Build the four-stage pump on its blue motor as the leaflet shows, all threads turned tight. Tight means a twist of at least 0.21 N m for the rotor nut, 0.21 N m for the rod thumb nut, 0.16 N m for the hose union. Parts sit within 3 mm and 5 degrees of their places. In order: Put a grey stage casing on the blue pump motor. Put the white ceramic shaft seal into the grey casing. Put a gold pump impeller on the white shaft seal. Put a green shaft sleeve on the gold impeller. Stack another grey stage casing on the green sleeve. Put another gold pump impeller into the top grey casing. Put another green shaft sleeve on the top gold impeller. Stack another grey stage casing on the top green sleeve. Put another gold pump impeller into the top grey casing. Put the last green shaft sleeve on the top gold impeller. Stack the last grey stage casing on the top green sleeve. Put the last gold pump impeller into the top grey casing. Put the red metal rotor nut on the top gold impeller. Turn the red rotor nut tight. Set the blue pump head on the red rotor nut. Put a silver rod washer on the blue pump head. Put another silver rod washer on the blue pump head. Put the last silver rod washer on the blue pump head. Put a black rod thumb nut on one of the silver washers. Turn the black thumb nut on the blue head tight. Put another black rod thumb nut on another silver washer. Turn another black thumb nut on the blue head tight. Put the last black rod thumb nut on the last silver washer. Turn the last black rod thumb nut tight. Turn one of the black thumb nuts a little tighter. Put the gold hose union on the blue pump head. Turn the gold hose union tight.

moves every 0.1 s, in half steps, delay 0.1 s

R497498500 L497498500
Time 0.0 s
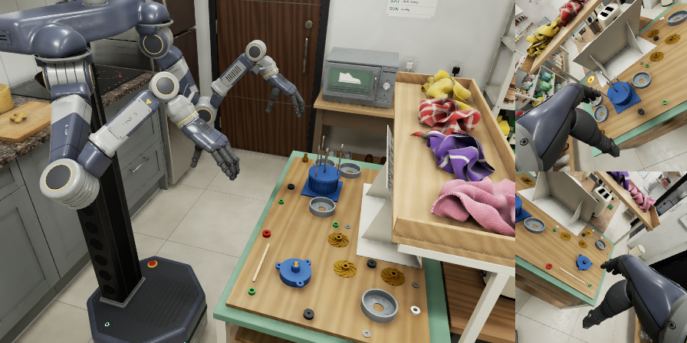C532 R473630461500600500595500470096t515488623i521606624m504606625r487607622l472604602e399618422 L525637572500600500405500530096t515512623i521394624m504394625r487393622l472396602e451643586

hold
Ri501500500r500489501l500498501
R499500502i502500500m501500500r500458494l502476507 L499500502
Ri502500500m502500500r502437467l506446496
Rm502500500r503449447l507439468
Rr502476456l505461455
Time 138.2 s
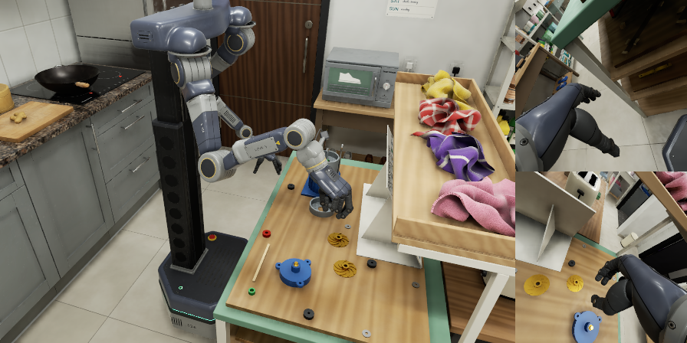C532 R556665456500600500584500445027t515526624i524568625m507568625r490540566l479539560e471650497 L515747644500600500400500501096t515512623i521394624m504394625r487393622l472396602e433643647

R537592486
R535592485
R534592487
R531584487
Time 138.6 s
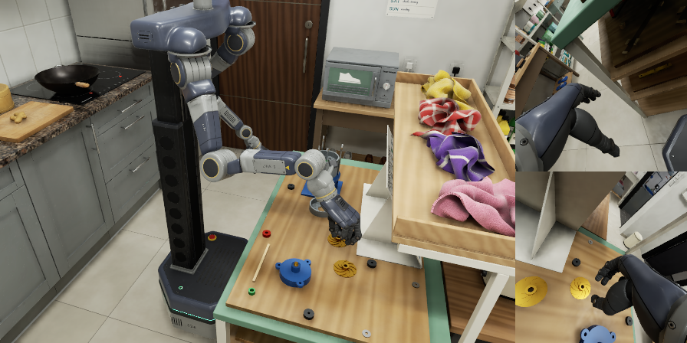C532 R564686453500600500584501446027t515526624i524568625m507568625r490540566l479539560e473651499 L515747644500600500400500501096t515512623i521394624m504394625r487393622l472396602e433643647

R527574489
R515554494
R504532498
R500512500
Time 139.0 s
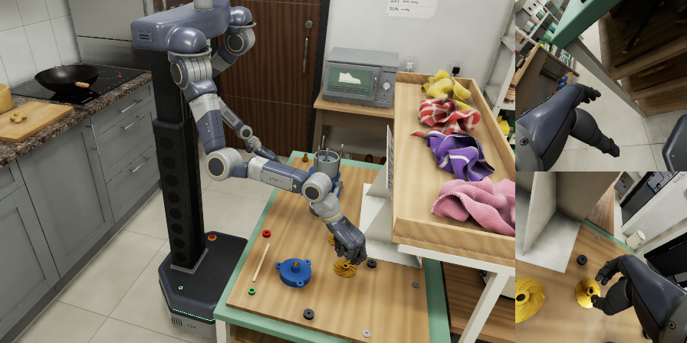C532 R568698451500600500584500446027t515526624i524568625m507568625r490540566l479539560e476650499 L515747644500600500400500501096t515512623i521394624m504394625r487393622l472396602e433643647

R499502502
hold
hold
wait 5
R500504503500498500500
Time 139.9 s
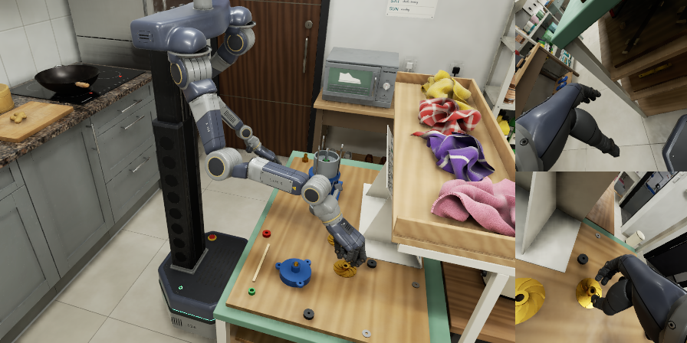C532 R568699451500600500584500446027t515526624i524568625m507568625r490540566l479539560e476650500 L515747644500600500400500501096t515512623i521394624m504394625r487393622l472396602e433643647

R499512502
R499518502
R499524502e499496494
R499522502e499496494
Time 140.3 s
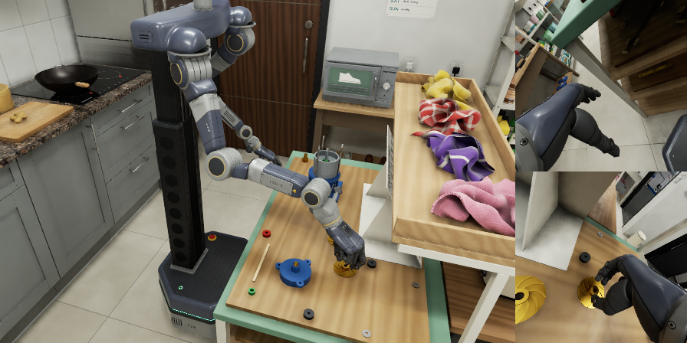C532 R568703451500600500585500447027t515526624i524568625m507568625r490540566l479539560e476649499 L515747644500600500400500501096t515512623i521394624m504394625r487393622l472396602e433643647

R497514500e503498497
R499506502500500500500e503500500
hold
hold
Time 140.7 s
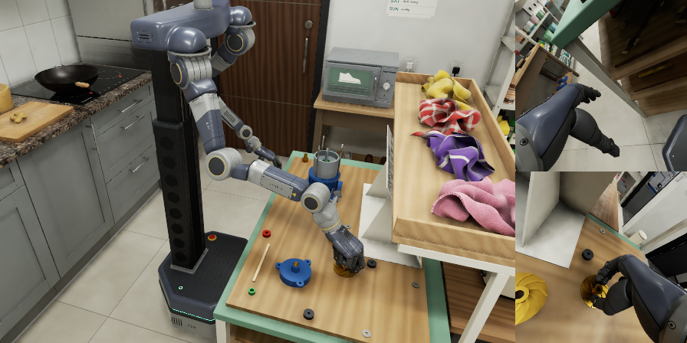C532 R568706451500600500584500446027t515526624i524568625m507568625r490540566l479539560e476649499 L515747644500600500400500501096t515512623i521394624m504394625r487393622l472396602e433643647

Rt500503500i500497500m500496500
Rt500504500i500496500
Ri500496500m500496500
Rt500503500i500496500m500496500
Rt500503500i500496500m500496500
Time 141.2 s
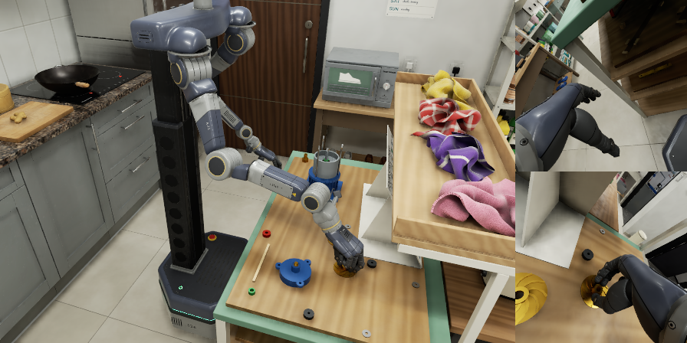C532 R568706451500600500584500446019t515530624i524564625m507564625r490540566l479539560e476649499 L515747644500600500400500501096t515512623i521394624m504394625r487393622l472396602e433643647

Ri500496500m500496500
Rt500498500i500495500m500501500
Ri500495500m500501500
Ri500495500
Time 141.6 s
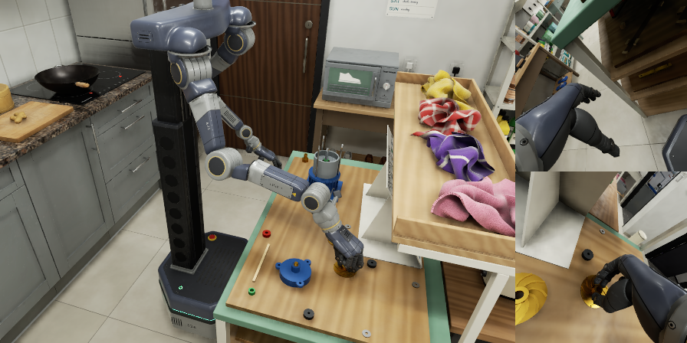C532 R568706451500600500584500446016t515529624i524559626m507562625r490540566l479539560e476649499 L515747644500600500400500501096t515512623i521394624m504394625r487393622l472396602e433643647

Rt500505499i499499499m500497499r500501499l500500499
Rr500500497l500500497
hold
Ri500498499r500500497l501500497
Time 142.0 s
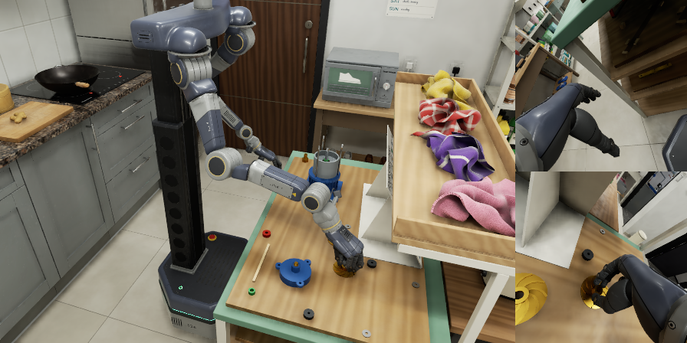C532 R568706451500600500584500446015t515530624i523559625m507561625r490540565l478539558e476649499 L515747644500600500400500501096t515512623i521394624m504394625r487393622l472396602e433643647

Rr500501498l501501498
Rm499497499r500501498
Rr500501498l500501498
Rr500501498
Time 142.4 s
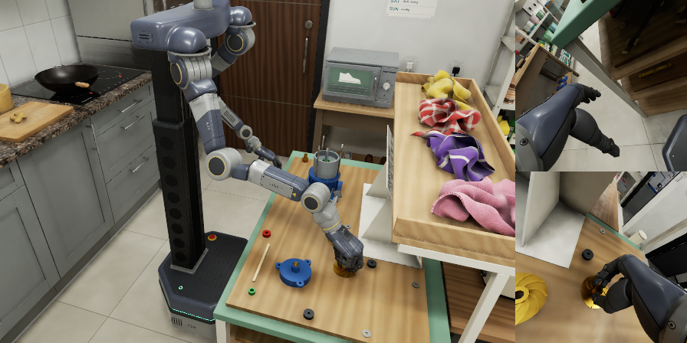C532 R568706451500600500584500446014t515530624i524558625m506561625r490541561l479540555e476649499 L515747644500600500400500501096t515512623i521394624m504394625r487393622l472396602e433643647

hold
R499486502
R499470502
R498444506
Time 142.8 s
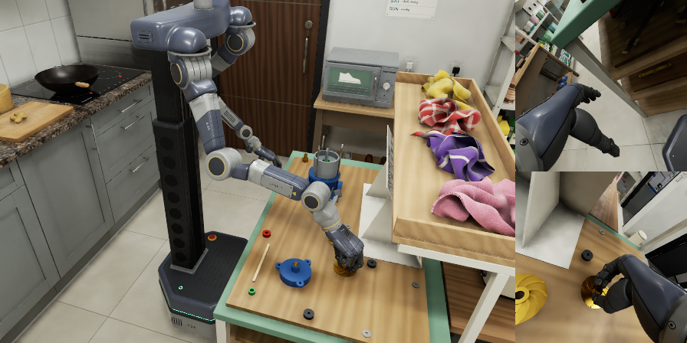C532 R568703451500600500584500446014t515530624i524558625m506560625r490541560l479541554e476649499 L515747644500600500400500501096t515512623i521394624m504394625r487393622l472396602e433643647

R499422514500498500500
R498414534500492500500t500504499r500500499
R497416554500486500500t500503499l500500499
R497436554500484500500t500501501i500498501m501498501r500499506l500498505
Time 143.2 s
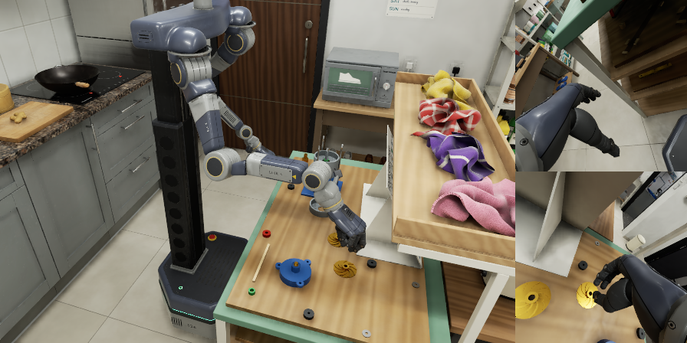C532 R568685458500600500587499451007t515535623i523557624m506558624r490541560l479541554e474650499 L515747644500600500400500501096t515512623i521394624m504394625r487393622l472396602e433643647

R499470530
Rt500501502i500497501m500497501
Rt500503500i500495500m500496500
Rt500505500m500495500
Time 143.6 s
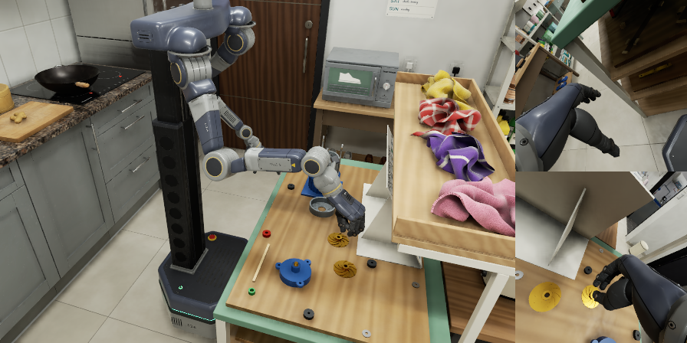C532 R568682462500600500589500455003t515536625i524553626m506555625r490540566l478539559e474650500 L515747644500600500400500501096t515512623i521394624m504394625r487393622l472396602e433643647

Rt500502500i500499500m500501500
R498500499500498500500t500490500i500514500m500512500
R498506496500494500500t500487500i500515501m500515500
R497514487500486500500i500515500
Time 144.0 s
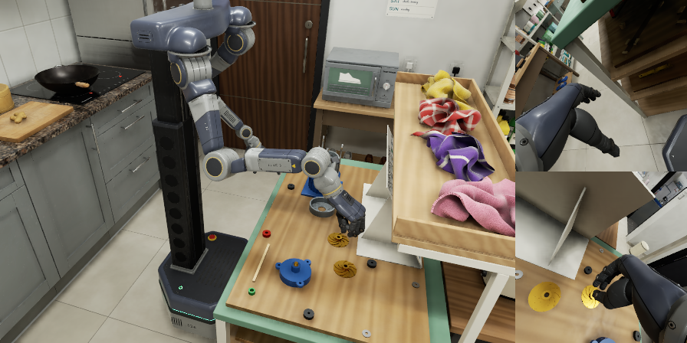C532 R568682461500600500590500457016t515531624i524561626m506563625r490540566l478539559e474650499 L515747644500600500400500501096t515512623i521394624m504394625r487393622l472396602e433643647

R498524480500478500500i500506500
R499532476500472500500
R499536473500468500500
R497534472500468500500
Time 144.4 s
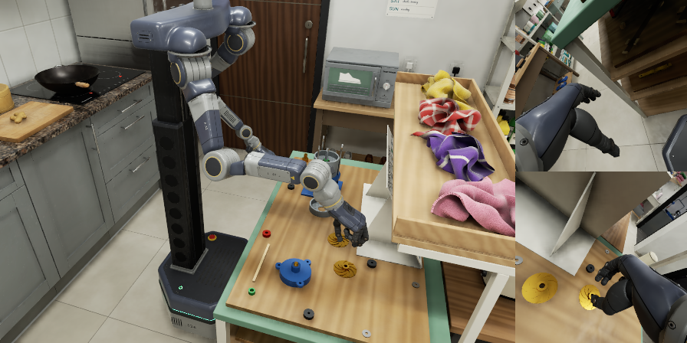C532 R568689456500600500597500476027t515526624i524568626m506568625r490540566l478539559e475648496 L515747644500600500400500501096t515512623i521394624m504394625r487393622l472396602e433643647

R497532475500470500500
R498528480498476499500
R497522487498484499500
R498520493498490499500
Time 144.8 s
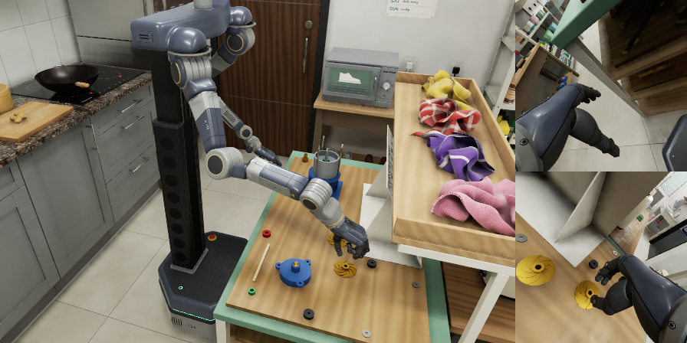C532 R568696451500600500600500494027t515526624i524568626m506568625r490540566l478539559e477644492 L515747644500600500400500501096t515512623i521394624m504394625r487393622l472396602e433643647

R498520499
R499516502500500500500
hold
hold
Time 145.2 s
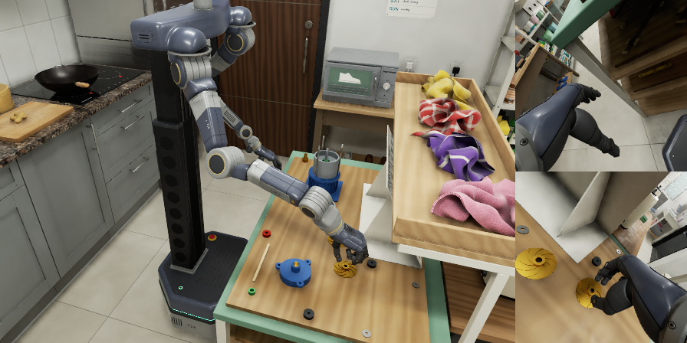C532 R568699451500600500600500495027t515526624i524568626m506568625r490540566l478539559e478644492 L515747644500600500400500501096t515512623i521394624m504394625r487393622l472396602e433643647

hold
R499504502
R499512502
R499520502
R499524502
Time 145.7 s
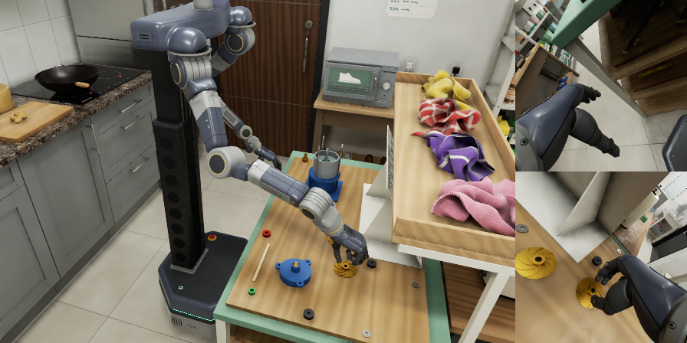C532 R568701451500600500600500495027t515526624i524568626m506568625r490540566l478539559e478644492 L515747644500600500400500501096t515512623i521394624m504394625r487393622l472396602e433643647

R499520502
R499514502
R499506502501500498500
hold
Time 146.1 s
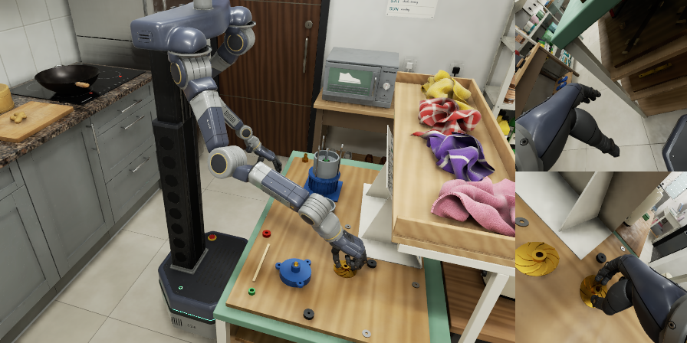C532 R568706451500600500600500495027t515526624i524567626m506568625r490540566l478539559e479644493 L515747644500600500400500501096t515512623i521394624m504394625r487393622l472396602e433643647

hold
Rt500505500i500494500m500496500
Rm500495500
Rt500505500i500493500m500495500
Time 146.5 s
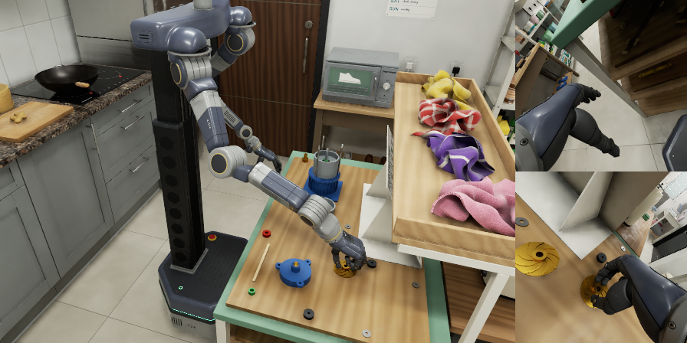C532 R568706451500600500600500495023t515528624i524565626m506566625r490540566l478539559e479644493 L515747644500600500400500501096t515512623i521394624m504394625r487393622l472396602e433643647

Rt500504500i500493499m500495500
Rt500499500i500493500m500495500
Ri500498500m500495500
Rt500503499i499498499m500499499
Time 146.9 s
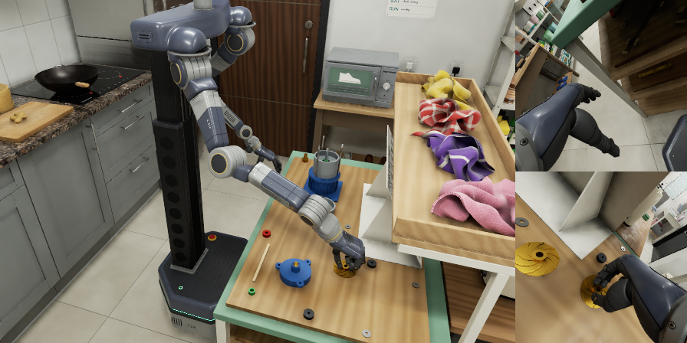C532 R568706451500600500600500495015t515529625i524558626m506560626r490540566l478539559e479644493 L515747644500600500400500501096t515512623i521394624m504394625r487393622l472396602e433643647

Rt501509498i499498498m500499499r500500499l501501499
Rm500500499r500500497l501501498
Rl501500497
Rt500506499m500498499r500500497l500500497
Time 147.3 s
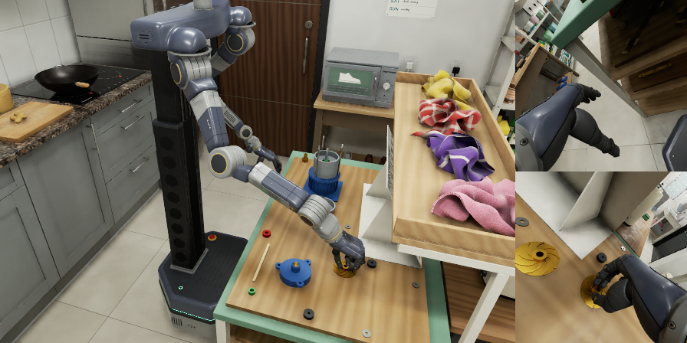C532 R568706451500600500600500495014t515531624i524559625m507561625r490540564l479539557e479644493 L515747644500600500400500501096t515512623i521394624m504394625r487393622l472396602e433643647

R499498502t500505499i499496499r500500497
Rl500501498
hold
Rr500501499
R499496502
R499486502
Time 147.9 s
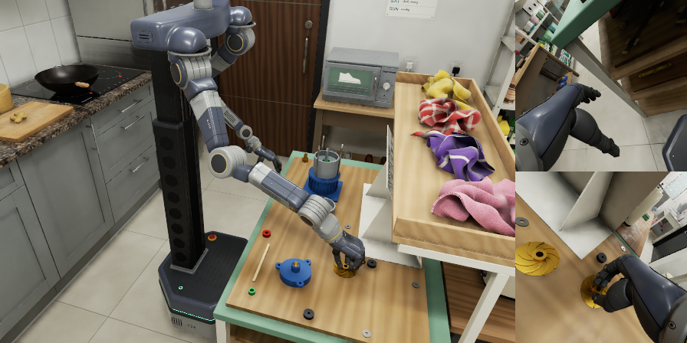C532 R568706451500600500600500495014t515531624i524559626m507561625r490541560l479540554e479644493 L515747644500600500400500501096t515512623i521394624m504394625r487393622l472396602e433643647

R499470502
R498444506
R497422516
R498414534500496500500t501506499r499501499
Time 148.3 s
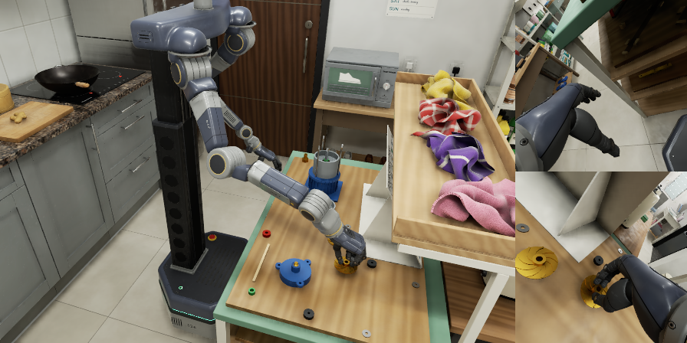C532 R568697451501600500600499495014t515531624i524559626m507561625r491541560l479540554e477645492 L515747644500600500400500501096t515512623i521394624m504394625r487393622l472396602e433643647

R497414552500494500500t501507498l500500499e484508500
R497420567500492500500i499495499m500497499r500501498l500501499
R498426578500492500500l500501498
R498430581500492500500
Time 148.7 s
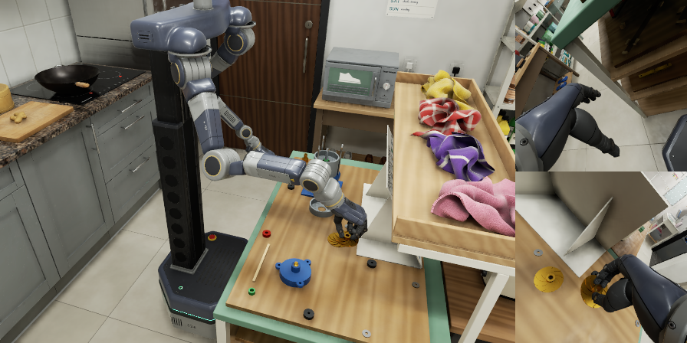C532 R568679463501600500600499500013t515531624i524559626m507561625r490542559l478541553e474647494 L515747644500600500400500501096t515512623i521394624m504394625r487393622l472396602e433643647

R498430581500492500500r500500499
R497430580500492503500
R497430580500492503500
R498432581500492500500
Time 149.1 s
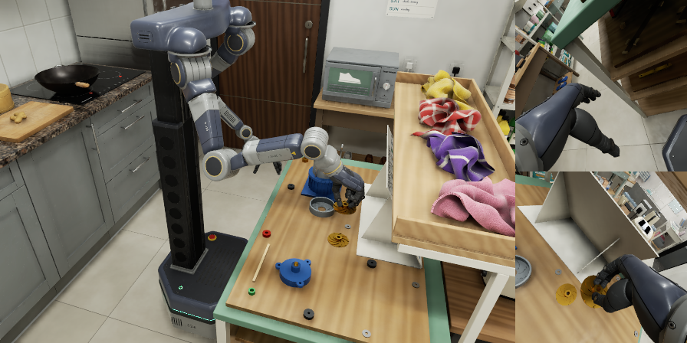C532 R567664481500600499600500506013t515531624i524559626m507560625r490542558l478541552e476647496 L515747644500600500400500501096t515512623i521394624m504394625r487393622l472396602e433643647

R497438583500490500500
R497444590500490500500
R497450593500492500500e523490503
R497460596500492500500e525490505
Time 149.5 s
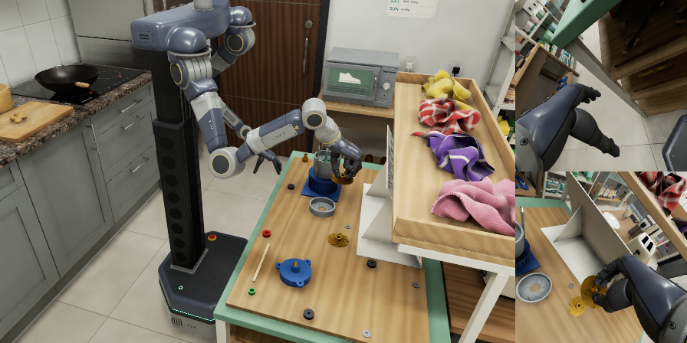C532 R567651500501600499599500512013t515531624i524559626m507560625r490542558l478541552e481646497 L515747644500600500400500501096t515512623i521394624m504394625r487393622l472396602e433643647

R496468600500492500500
R496478603500490500500
R496486603500490500500
R497492606500492500500
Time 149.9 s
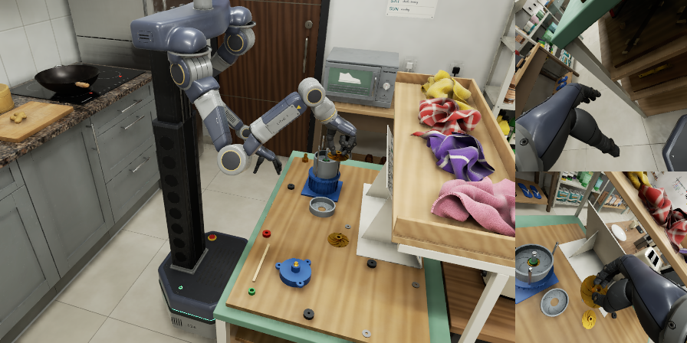C532 R567646522501600498598500519013t515531624i524559626m507560625r490542558l478541552e486645501 L515747644500600500400500501096t515512623i521394624m504394625r487393622l472396602e433643647

R497496606500492500500
R496500603502492501500
R497506596500492500500
R497518577500494500500
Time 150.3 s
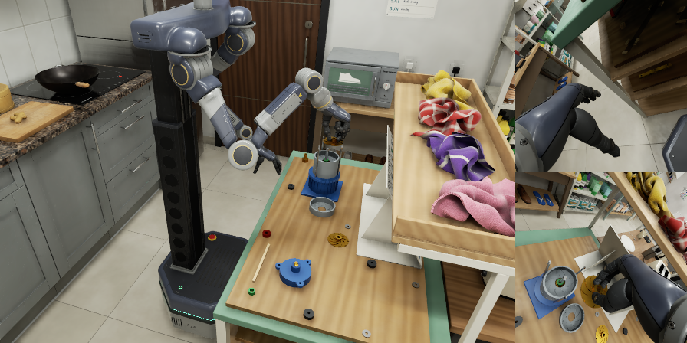C532 R567645545500600498597500525013t515531624i524559626m507560625r490542558l478541552e493644508 L515747644500600500400500501096t515512623i521394624m504394625r487393622l472396602e433643647

R496530553501496498500
R496542530e482516509
R496546515
R497540503500500500500
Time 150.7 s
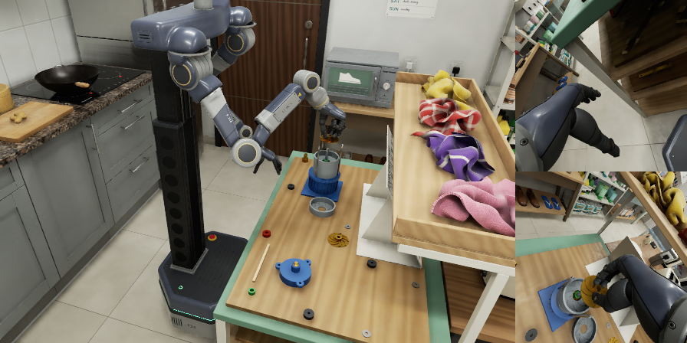C532 R566653555501600498596500527013t515531624i524559626m507560625r490542558l478541552e490648511 L515747644500600500400500501096t515512623i521394624m504394625r487393622l472396602e433643647

R499530502
R500514500
R498502499
hold
